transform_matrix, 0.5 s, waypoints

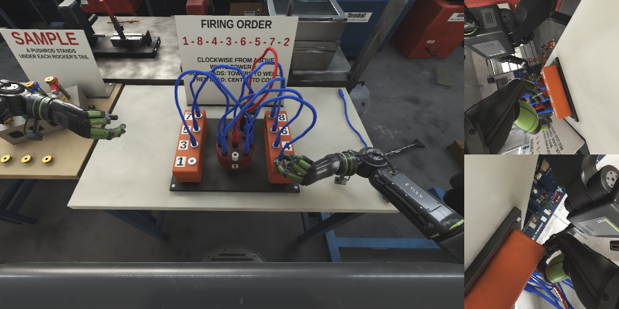R 372 -138 961, 57 82 -7, -82 57 1, 7, tips 11 40 122, 21 62 126, 4 62 127, -10 43 56, -22 42 51. L 470 341 1001, 55 -67 -49, 77 64 0, 40, tips 15 -19 125, 24 -74 125, 6 -74 126, -10 -40 66, -22 -40 59. Base. Head 0 57. Camera 87 5 1427, 54 0 -84, 0 -100 0
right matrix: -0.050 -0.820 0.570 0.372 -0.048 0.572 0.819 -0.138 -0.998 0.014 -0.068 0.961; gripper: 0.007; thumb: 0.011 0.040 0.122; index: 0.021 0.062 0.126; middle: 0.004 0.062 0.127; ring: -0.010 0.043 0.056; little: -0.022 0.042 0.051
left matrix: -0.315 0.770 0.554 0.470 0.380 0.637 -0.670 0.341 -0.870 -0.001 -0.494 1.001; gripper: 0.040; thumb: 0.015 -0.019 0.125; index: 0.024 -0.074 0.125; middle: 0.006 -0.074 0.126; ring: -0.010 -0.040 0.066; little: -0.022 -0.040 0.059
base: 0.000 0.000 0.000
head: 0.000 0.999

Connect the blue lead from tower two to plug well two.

right matrix: -0.133 -0.814 0.565 0.377 -0.185 0.580 0.793 -0.141 -0.974 0.001 -0.228 0.948; gripper: 0.000; thumb: 0.021 0.078 0.097; index: 0.020 0.035 0.114; middle: 0.005 0.034 0.111; little: -0.021 0.042 0.051
left matrix: -0.316 0.770 0.554 0.471 0.380 0.638 -0.670 0.340 -0.869 -0.001 -0.494 1.002; index: 0.024 -0.075 0.125; ring: -0.011 -0.040 0.066
